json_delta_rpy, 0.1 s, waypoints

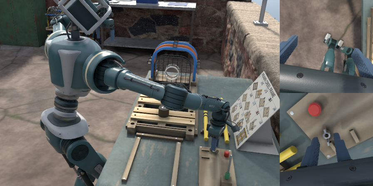R 431 -532 39, 0 0 -100, -94 -35 0, 29. L 400 363 358, 0 -1 -100, 26 -97 1, 110. Base. Camera -523 -1183 826, 56 71 -43, 79 -61 2

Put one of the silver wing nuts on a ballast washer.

{"right": {"position": {"x": 0.0, "y": 0.0, "z": -16.0}, "rotation": {"roll": 0.0, "pitch": -0.1, "yaw": -0.5}}, "left": {"position": {"x": -0.3, "y": 0.0, "z": 0.2}, "rotation": {"roll": 0.0, "pitch": 0.0, "yaw": -0.5}}, "base": {"forward": -0.2, "left": 0.0, "turn_left": 0.0}}
